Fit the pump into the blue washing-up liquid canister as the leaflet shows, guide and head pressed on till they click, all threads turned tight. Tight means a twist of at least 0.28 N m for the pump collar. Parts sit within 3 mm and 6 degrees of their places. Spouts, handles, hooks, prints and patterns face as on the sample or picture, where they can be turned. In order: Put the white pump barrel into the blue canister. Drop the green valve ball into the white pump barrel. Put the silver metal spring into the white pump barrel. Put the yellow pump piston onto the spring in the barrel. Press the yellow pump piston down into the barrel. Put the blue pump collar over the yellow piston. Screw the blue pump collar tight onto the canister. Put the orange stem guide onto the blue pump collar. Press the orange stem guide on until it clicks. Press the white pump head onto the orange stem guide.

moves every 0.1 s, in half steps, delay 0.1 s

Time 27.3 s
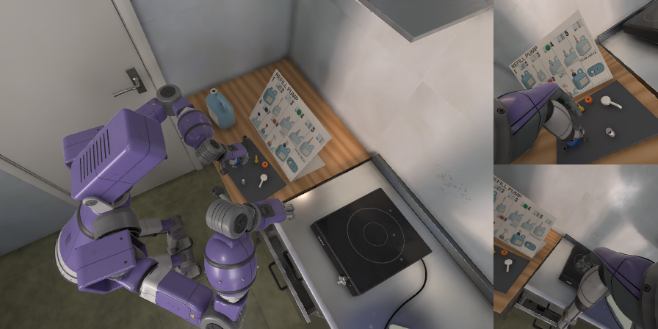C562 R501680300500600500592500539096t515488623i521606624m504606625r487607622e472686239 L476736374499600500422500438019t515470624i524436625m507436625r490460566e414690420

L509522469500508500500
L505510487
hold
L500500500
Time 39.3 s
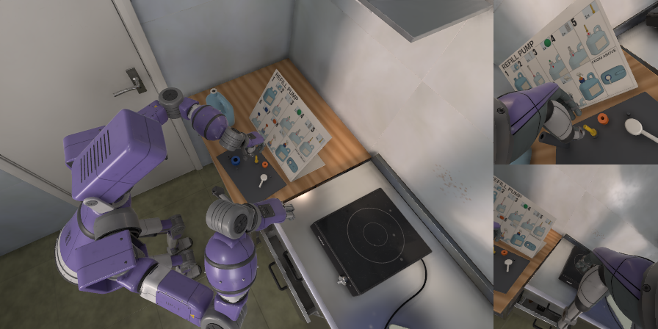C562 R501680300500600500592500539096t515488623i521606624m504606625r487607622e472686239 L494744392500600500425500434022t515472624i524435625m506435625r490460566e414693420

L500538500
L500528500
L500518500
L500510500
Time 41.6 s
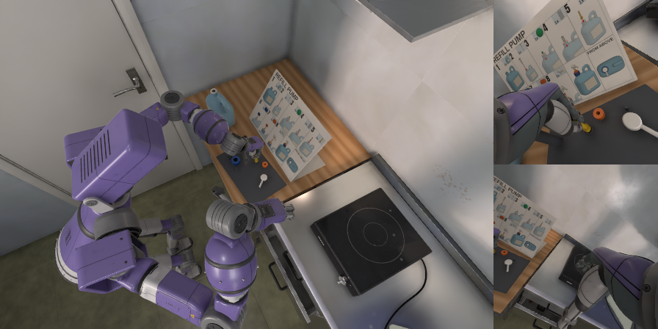C562 R501680300500600500592500539096t515488623i521606624m504606625r487607622e472686239 L494751392500600500425500434000t513462625i523450625m506447625r490460563e413696420

L488418517498498500500r500499498e489456513
L479418532498494500500
L469422547500490500500
L460426558500488502500t502491498
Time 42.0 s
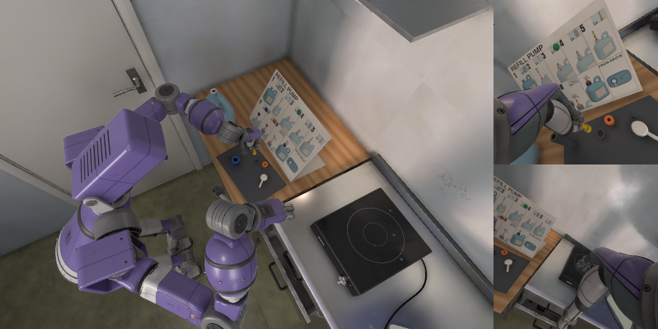C562 R501680300500600500592500540096t515488623i521606624m504606625r487607622e472686239 L492736394500600500425500434000t513462625i524451625m507447626r490459560e411688423

L454430565500488502500i499502499
L453428569500488500500t502490497e449468529
L453430569500488500500r500499499e445464528
L451432571500486500500
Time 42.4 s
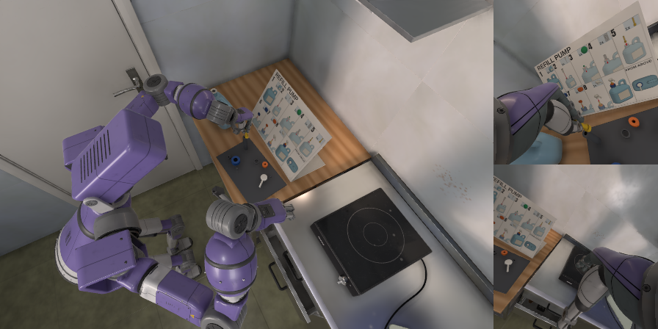C562 R501680300500600500592500540096t515488623i521606624m504606625r487607622e472686239 L483719408500600500432500427000t513462625i523451625m507447626r490459559e401682429

L451438573500486502500m499505498
L449450574500484502500
L451458575500482500500t503489497r500500499
L450470580500482500500
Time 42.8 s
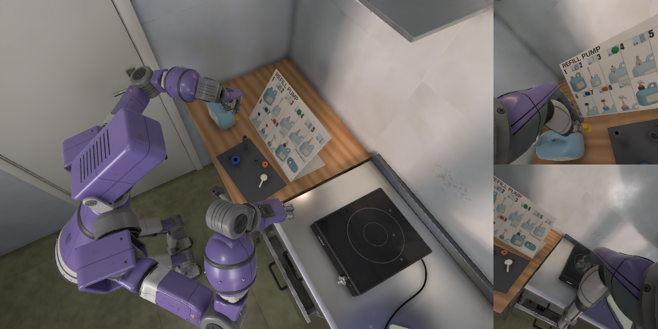C562 R501680300500600500592500540096t515488623i521606624m504606625r487607622e472686239 L473707423500600500439500420000t513462625i523451625m506448626r490458558e390677433

L448480584500480500500
L446494584500478502500i500501499e449496511
L446504586500476502500
L445514590502476500500
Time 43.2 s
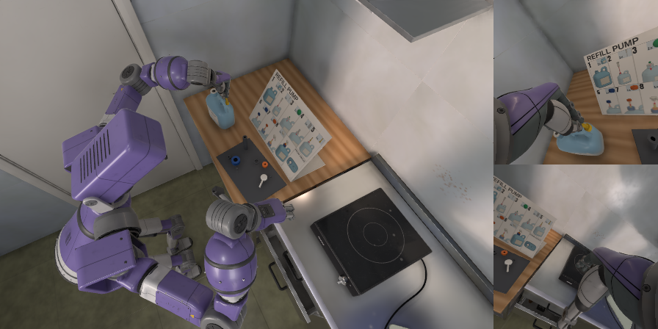C562 R501680300500600500592500539096t515488623i521606624m504606625r487607622e472686239 L462702439500600499451499413000t513461625i523452625m506447626r490458558e380676436

L445520592502476500500
L448524586500476500500t501495499i501497501
L456522577500478500500m500502499r500501502
L466516556500484500500t502496499r500501503
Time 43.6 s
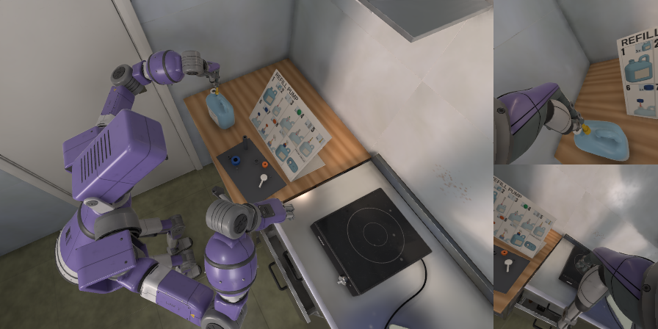C562 R501680300500600500592500540096t515488623i521606624m504606625r487607622e472686239 L451706458500600499467499406000t514458624i523454624m506449625r490458558e370679438

L478510538502488500500t502496499r500501504
L488506521
Lr500500502
Lr500500502
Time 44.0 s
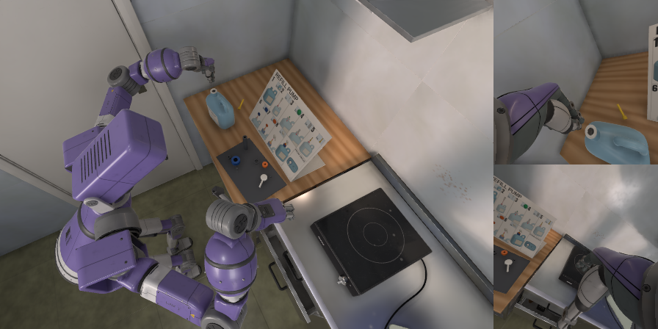C562 R501680300500600500592500539096t515488623i521606624m504606625r487607622e472686239 L446708466500600500475500403000t513458625i523453625m506449626r490459561e367680439

Lt502497499i500498500m500501499
hold
Lr500500501
Lt501497499i501498500m500502499
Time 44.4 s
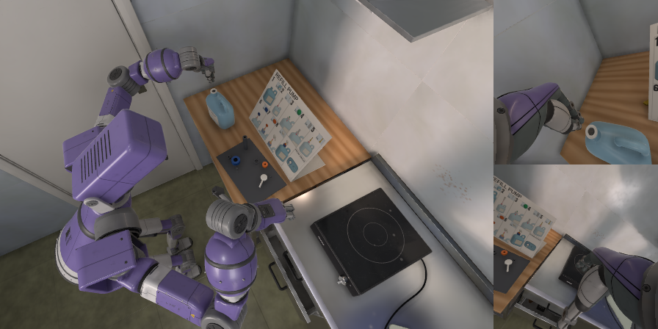C562 R501680300500600500592500539096t515488623i521606624m504606625r487607622e472686239 L446708467500600500476500403000t513458624i523453625m506449625r490459563e367681439

hold
Li501497500r500500499
hold
hold
hold
hold
hold
Lt501498499i501497501
hold
hold
Lt501497499i501498500
Lr500500499
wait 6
Li501497501
hold
hold
hold
Li501498500
hold
hold
Lt500498499
hold
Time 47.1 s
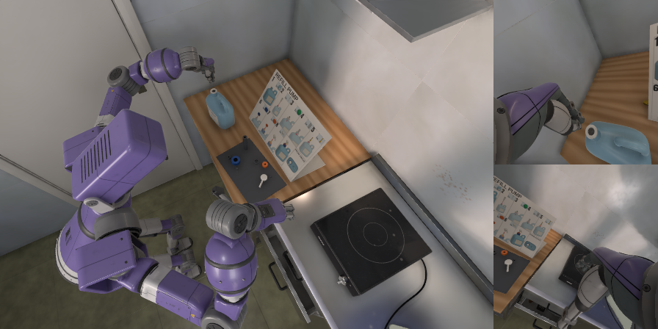C562 R501680300500600500592500539096t515488623i521606624m504606625r487607622e472686239 L446708467500600500475500403000t513458624i524453625m506449625r490459562e367681439

Lt500497499
hold
Lr500500499
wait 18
Li500497500
hold
hold
hold
Li502496501
L502500502498504500500t501499499i502493502m500499500
L504502502498508500500t501506500i502489502m500493501r500500502
L510504503496516498500t500514500i502489500m500487500r500501504
L517506504493524495500t500515501i501485501m500487500r500501504
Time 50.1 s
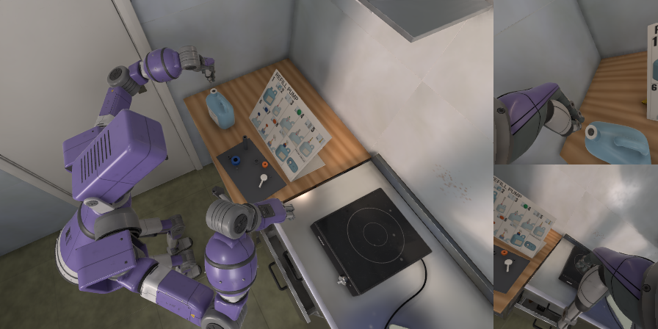C562 R501680300500600500592500539096t515488623i521606624m504606625r487607622e472686239 L446709467500600499473499404000t514459623i524449626m506447626r490459562e366681439

L521506508491530493500t500509501i500490499r500500503e490498503
L525508507491536493500t501503500i499492499
L527508507491538493500i499497499
L527510507491538493500
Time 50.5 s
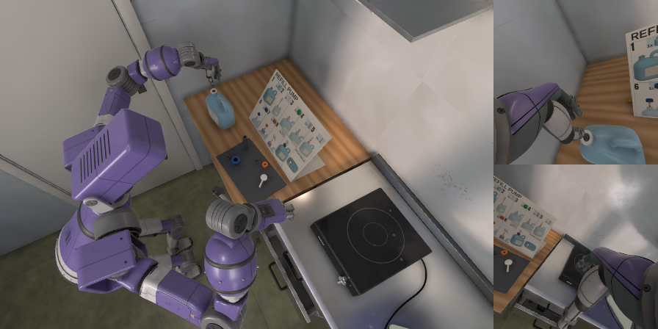C562 R501680300500600500592500540096t515488623i521606624m504606625r487607622e472686239 L451710468503600493454496411023t514473624i525436626m506434626r490460566e365681439

L527508507491538493500
L525508507491536493500
L525508507491538493500t501499501i500501500m500501500
L527510507491538495500
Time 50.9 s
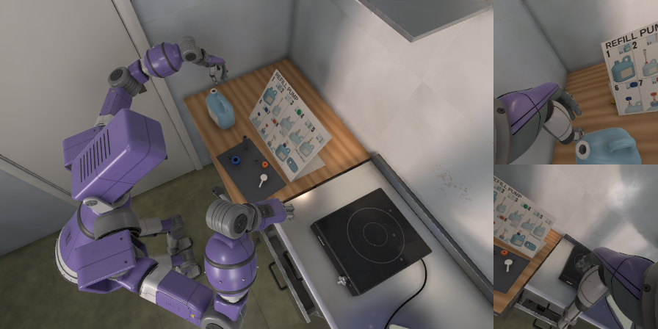C562 R501680300500600500592500539096t515488623i521606624m504606625r487607622e472686239 L456712469505599486431493428024t514472624i524434625m506434626r490460566e367682439

L529508507491538493500
L527510507491536493500
L527508507491538493500
L527508505491538495500
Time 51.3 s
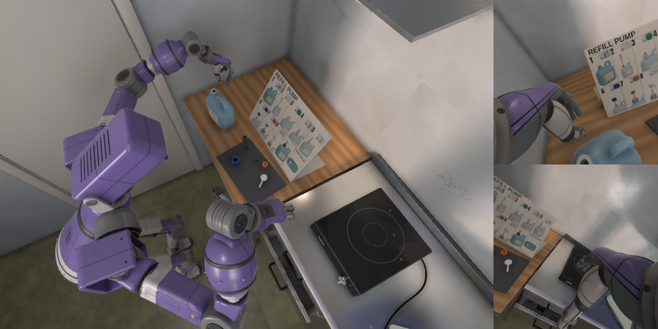C562 R501680300500600500592500539096t515488623i521606624m504606625r487607622e472686239 L462713470504597478415492449022t515471625i524435625m506435626r490460566e373683438

L523508506493534495500
L521508506493530495500
L515506505496520496500
L510502503498512498500
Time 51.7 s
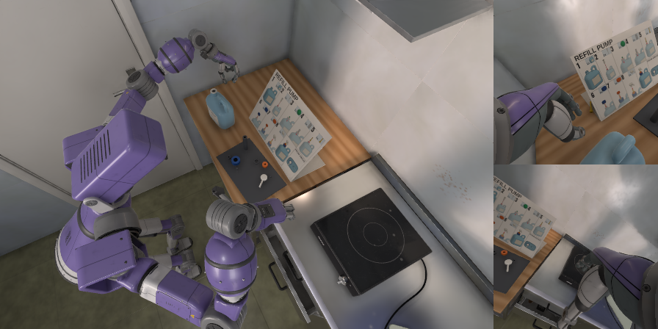C562 R501680300500600500592500539096t515488623i521606624m504606625r487607622e472686239 L466715471502596472405493469022t515471625i524435625m506435626r490460566e386683435

hold
L500500500500502500500
hold
hold
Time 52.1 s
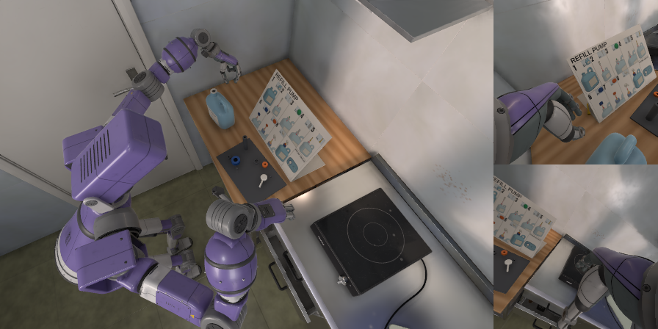C562 R501680300500600500592500539096t515488623i521606624m504606625r487607622e472686239 L468715471501595470403494477022t515471625i524435625m506435626r490460566e390683434

hold
L496500502 B501500499
L490500503500498500500 B502501497
L482500504 B503502495
L476502504500498500500 B504502493
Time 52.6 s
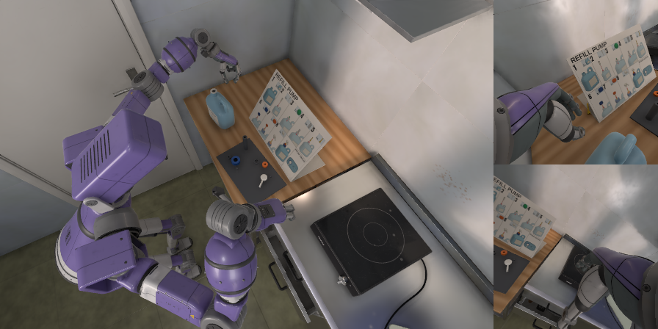C562 R502680300500600500592500539096t515488623i521606624m504606625r487607622e472686239 L468715471501595470403494477022t515471625i524435625m506435626r490460566e390683434

L470500505500496500500 B505503490
L466500503500494500500e449502513 B506503488
L458500506500494500500e445502514 B507504486
L450500507500494500500e441502514 B508504485
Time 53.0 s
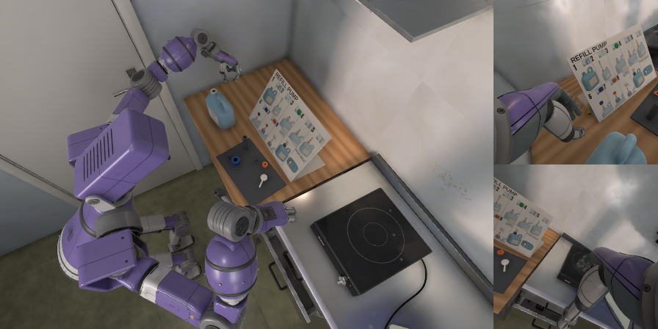C562 R503680298500600500593500537096t515488623i521606624m504606625r487607622e472686238 L468715472501596471403494477022t515471625i524435625m506435626r490460566e386684438

L448498507500494500500 B509504483
L443500510498492500500 B510505481
L439500508498492500500 B511505479
L435502511500492500500 B512506479
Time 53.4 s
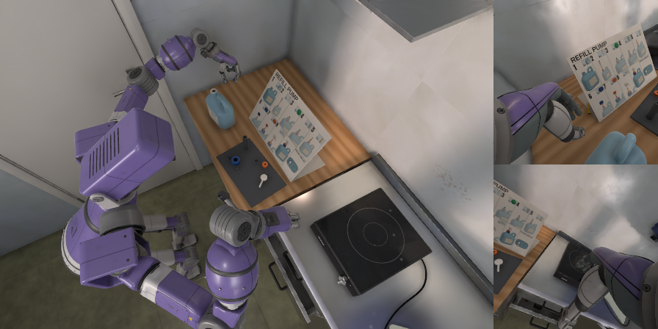C562 R505680294500600500595500532096t515488623i521606624m504606625r487607622e471686236 L467715471501596471403494477022t515471625i524435625m506435626r490460566e383685443

L429500511500492500500 B513506477
L427500512498490500500 B513506476
L425500510498490500500 B513506475
L425500510500490500500 B513507476
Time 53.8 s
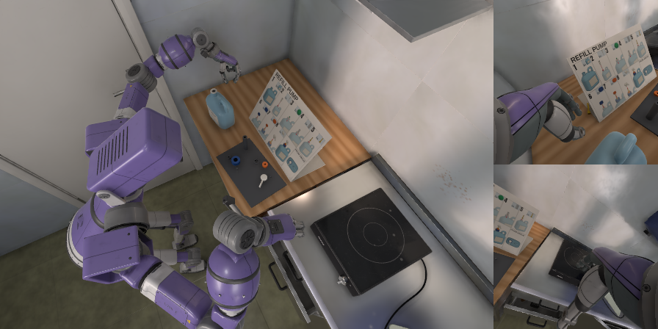C562 R507680289500600500597500526096t515488623i521606624m504606625r487607622e470686234 L467715472501595470403494477022t515471625i524435625m506435626r490460566e380685447

L423500510500490500500 B514507475
L423500512500490500500 B514507474
L425500512498490500500 B514506474
L425500510500492500500 B514506475
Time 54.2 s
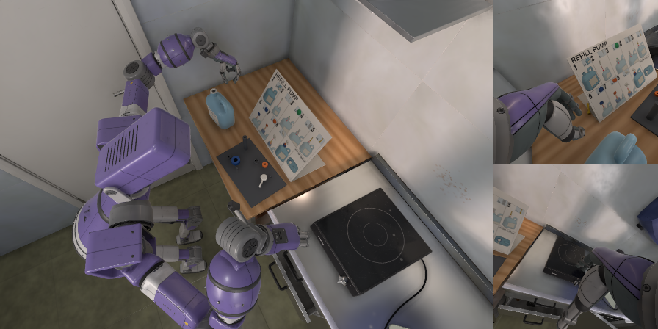C562 R510680284500600500598500519096t515488623i521606624m504606625r487607622e468686231 L467715472502596470403494477022t515471625i524435625m506435626r490460566e378684450

L425500510500492500500 B513506476
L427500512500490502500e434500485 B513507476
L429500511498490500500e440498484 B512507477
L435500511498492500500e442496482 B512506478
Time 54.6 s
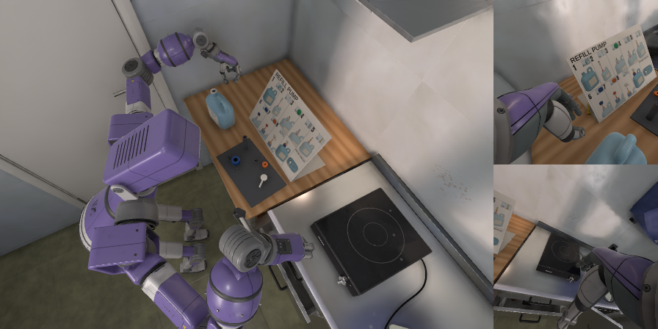C562 R512680278500600500599500512096t515488623i521606624m504606625r487607622e466686228 L468715471501596471403494477022t515471625i524435625m506435626r490460566e377682451

L435500509500492502500e444498482 B511505479
L441498508500492500500e450500483 B511505480
L448500507500494500500 B510505483
L451502509500494500500 B509504484
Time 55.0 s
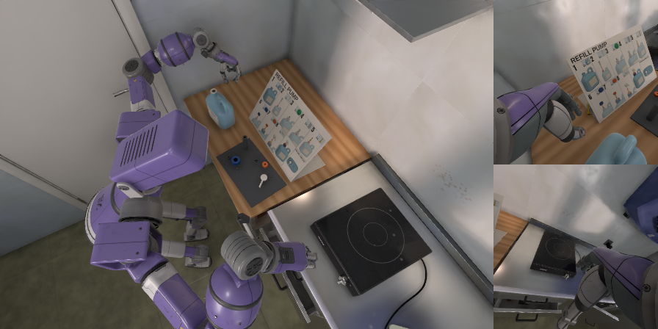C562 R513680273500600500600500506096t515488623i521606624m504606625r487607622e465686226 L468715471502595470403494477022t515471625i524435625m506435626r490460566e377682451

L456500506500494500500 B508504485
L462498504 B506503487
L468498503500496500500 B505503490
L474500505 B504502492
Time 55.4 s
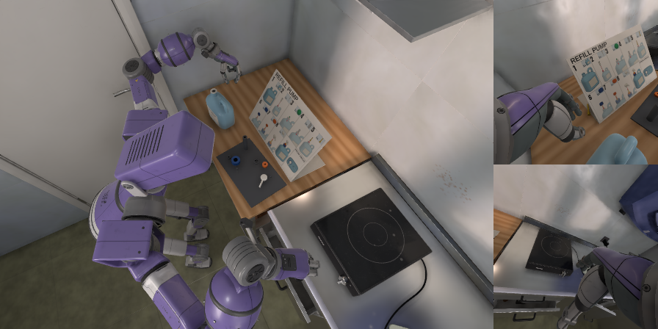C562 R514680270500600500600500502096t515488623i521606624m504606625r487607622e463686225 L468715471502596470403495477022t515471625i524435625m506435626r490460566e378682450

L482500504 B504502494
L490500501 B502501496
hold
L498500500498498500500
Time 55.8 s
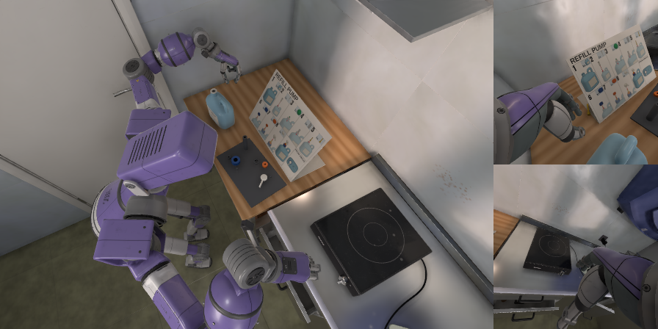C562 R514680268500600500600500500096t515488623i521606624m504606625r487607622e463686224 L468715471501596470403495478022t515471625i524435625m506435626r490460566e378682450

hold
hold
hold
L506506501500502500500
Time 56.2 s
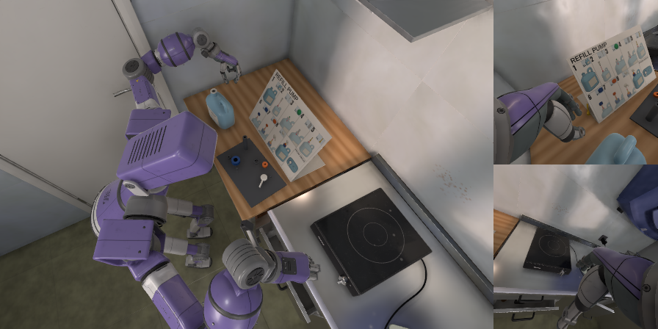C562 R514680268500600500600500500096t515488623i521606624m504606625r487607622e463686224 L468715471502595470403494477022t515471625i524435625m506435626r490460566e378682450

L512512503500504498500
L527524507498510496500
L539536510497514494500
L552550513495520494500
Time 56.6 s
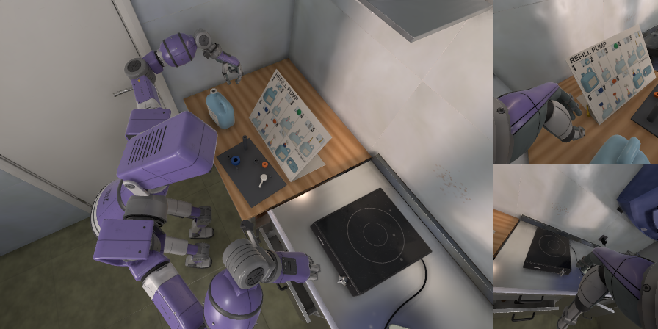C562 R514680268500600500600500500096t515488623i521606624m504606625r487607622e463686224 L471718472502595469402495480022t515471625i524435625m506435626r490460566e381682451

L558558512495522492500
L559560510497520492500
L557562508497516492500
L553564505497514494500
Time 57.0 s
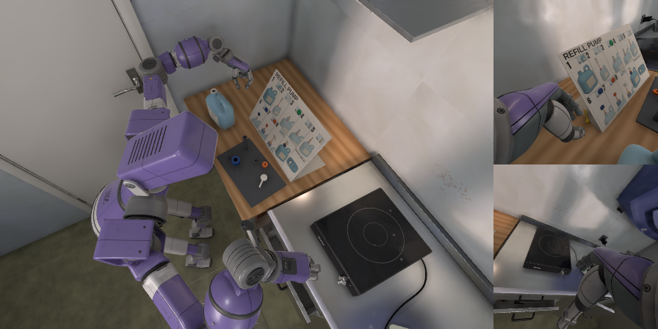C562 R514680268500600500600500500096t515488623i521606624m504606625r487607622e463686224 L482729474502594466400500495022t515471625i524435625m506435626r490460566e393685455

L546564501500510496500
L540564496500506498500
L535564492500504498500
L529558491
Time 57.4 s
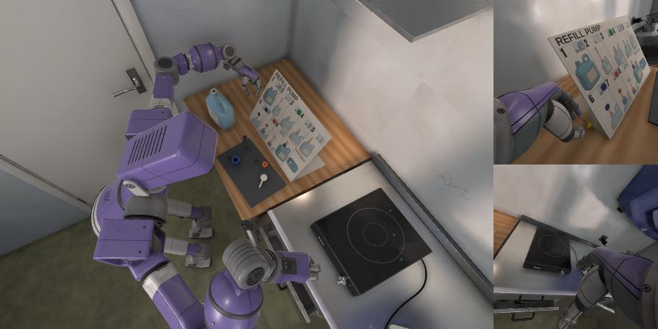C562 R514680268500600500600500500096t515488623i521606624m504606625r487607622e463686224 L492742474501593464400503503022t515471625i524435625m506435626r490460566e406687457

L523550492
L516534494
L512522497
hold
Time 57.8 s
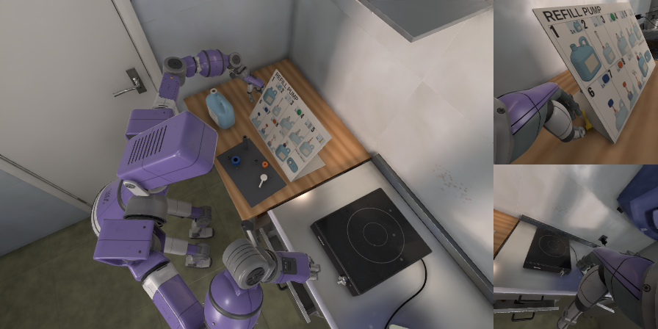C562 R514680268500600500600500500096t515488623i521606624m504606625r487607622e463686224 L497752473501593464400503504022t515471625i524435625m506435626r490460566e412688457

hold
hold
L500504496
L501512494
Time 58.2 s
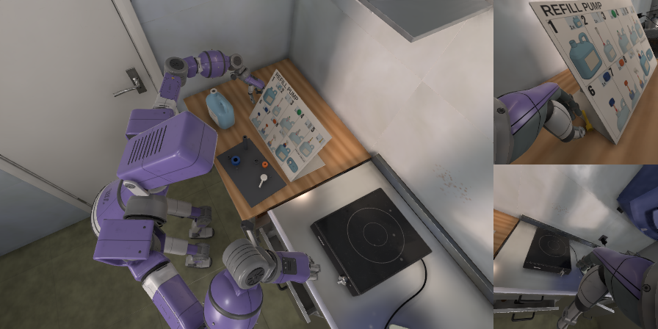C562 R514680268500600500600500500096t515488623i521606624m504606625r487607622e463686224 L498753473502593464400503504022t515471625i524435625m506435626r490460566e413688457

L503524488502500500500
L504530483504500498500
L504532483
L503532486
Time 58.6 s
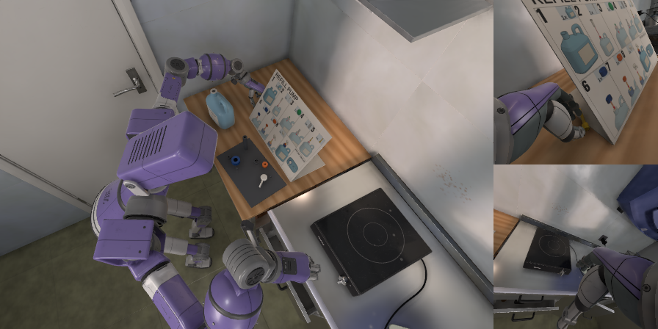C562 R514680268500600500600500500096t515488623i521606624m504606625r487607622e463686224 L498758470503594465400504504022t515471625i524435625m506435626r490460566e414688457

L501528488
L501522492
L501514494
L502510496
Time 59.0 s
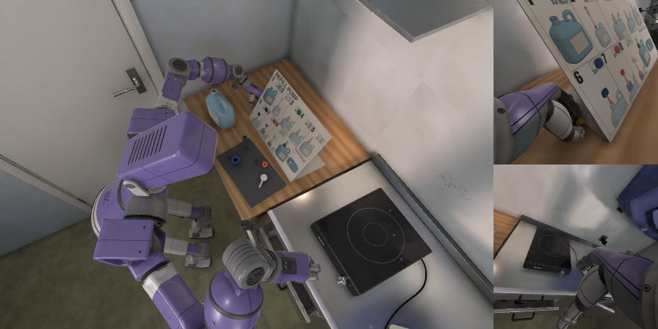C562 R514680268500600500600500500096t515488623i521606624m504606625r487607622e463686224 L499764468503594466400504504022t515471625i524435625m506435626r490460566e415689457

hold
hold
Li499500500
hold
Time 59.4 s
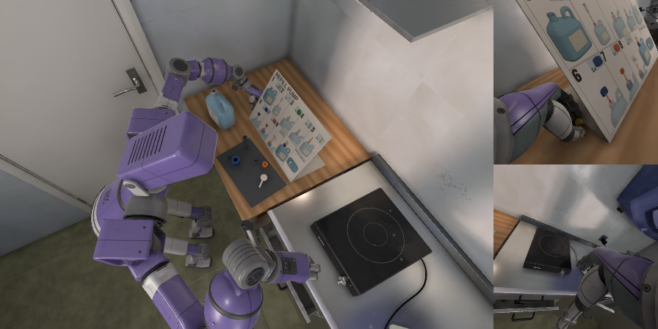C562 R514680268500600500600500500096t515488623i521606624m504606625r487607622e463686224 L499764467503594466400504504021t515471625i524435625m506435626r490460566e415689457

Lt500496499i500502500m500503499
L500502500t500493500i500505500m500505500
Lt500494500
Lt500495500i500505500m500505500
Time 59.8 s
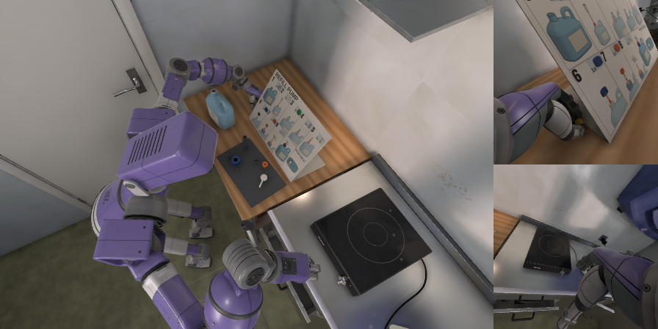C562 R514680268500600500600500500096t515488623i521606624m504606625r487607622e463686224 L499764467503594466400504504014t515467625i524437626m506438625r490460566e415689457

Lt500500499i500506500m500505500
Li500506500m501505500
L500502500i499507500m501505500
Li499508499m500500499
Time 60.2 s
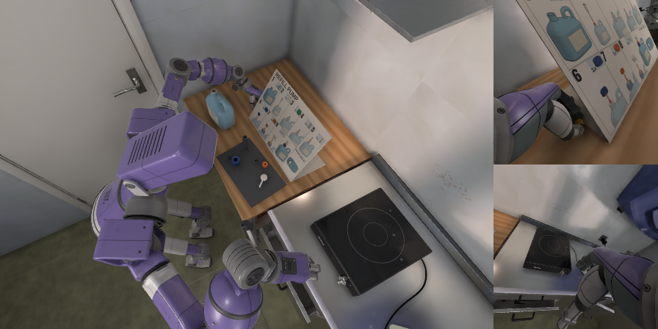C562 R514680268500600500600500500096t515488623i521606624m504606625r487607622e463686224 L499764467503594466400504504010t515468624i525442626m506443626r490460566e415689457

Lt500496499i499503499m500501499
Lt500492498i499502498m500502499r500500497
hold
Lr500500497
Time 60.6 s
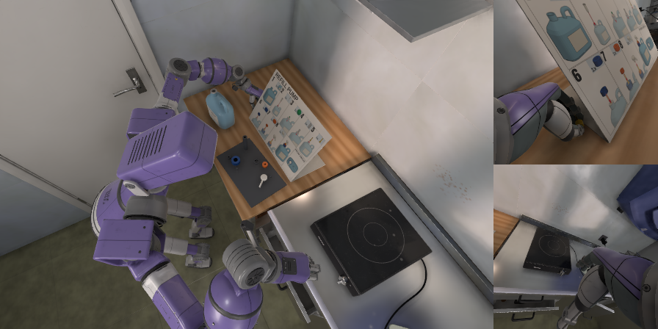C562 R514680268500600500600500500096t515488623i521606624m504606625r487607622e463686224 L499765467503594466400504504008t515467624i524444626m506444625r490460565e415689457

L498500500i499504499r500500497
L496498502t501494499r500500497
L494498505r500500497
L491496511
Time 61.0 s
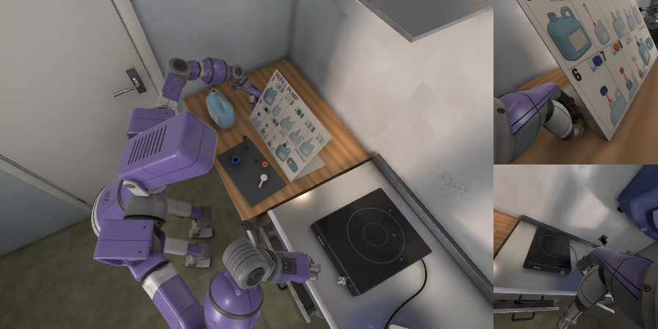C562 R514680268500600500600500500096t515488623i521606624m504606625r487607622e463686224 L498764468503594466400504504008t515467624i525444626m507444625r490459561e415689457

L489496515m499503499r500499499
L486496524
L487496527
L487498527
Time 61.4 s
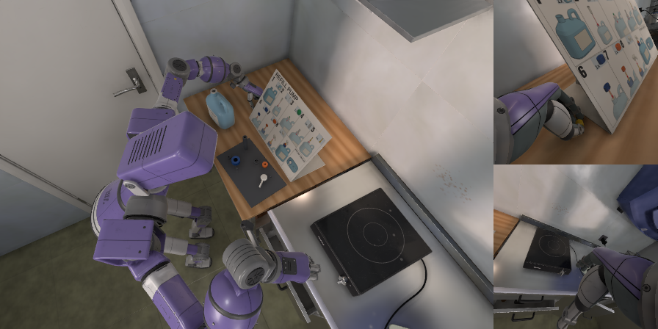C562 R514680268500600500600500500096t515488623i521606624m504606625r487607622e463686224 L496764471503594466400504504008t515467624i524444626m506444625r490459559e414689457

L490498521
L492500517
L495500511
hold
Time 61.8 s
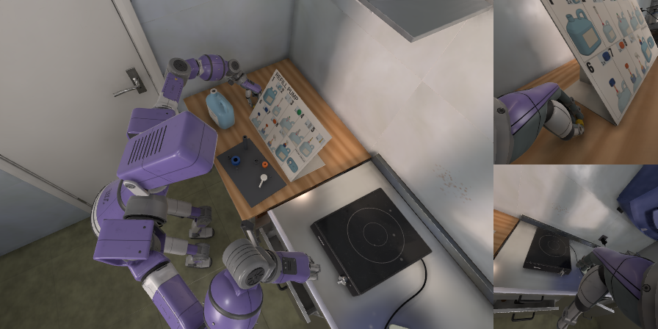C562 R514680268500600500600500500096t515488623i521606624m504606625r487607622e463686224 L494763476503594465400504504007t515467624i524444626m506444625r490459559e415689457

hold
hold
L497500506502498500500
L493500515506494501500
L487498527510486503500
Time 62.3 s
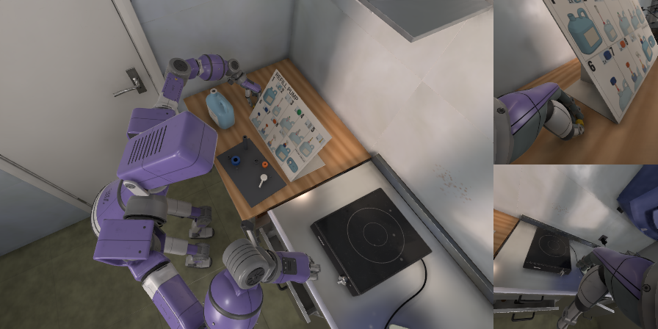C562 R514680268500600500600500500096t515488623i521606624m504606625r487607622e463686224 L493763477503594466400504503007t515467624i524444626m506444625r490459559e415689457

L480498538513480505500
L471498551517474504500
L470500557521470506500
L468498562523468508500e462494500
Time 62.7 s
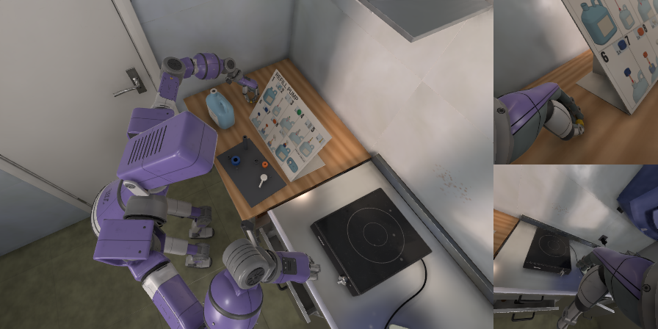C562 R514680268500600500600500500096t515488623i521606624m504606625r487607622e463686224 L489763486504597477401502488007t515467624i524444626m506444625r490459559e410688457

L468498562523468508500e470494499
L470498559521468506500e478490498
L470500559521468506500e486488499
L475502551517474506500
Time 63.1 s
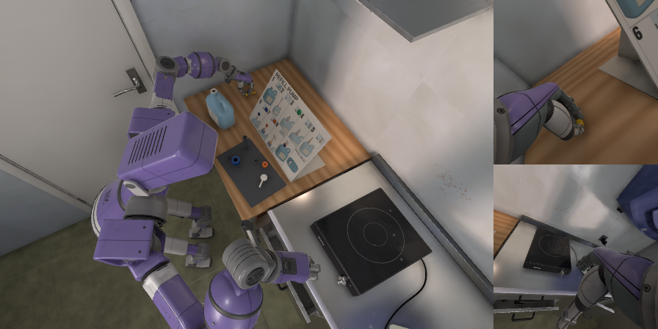C562 R514680268500600500600500500096t515488623i521606624m504606625r487607622e463686224 L483763499503600493406500465007t515467624i524444626m506444625r490459559e403686457

L484504536511484505500
L490504523506492503500
L493506513
hold
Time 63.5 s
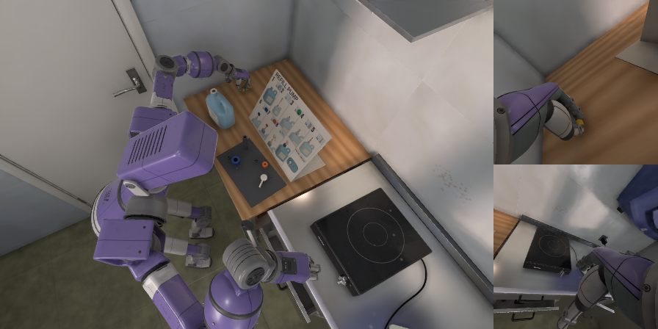C562 R514680268500600500600500500096t515488623i521606624m504606625r487607622e463686224 L479764506500600500410500456007t515467624i524444626m506444625r490459559e403685457

L498504502
hold
hold
hold
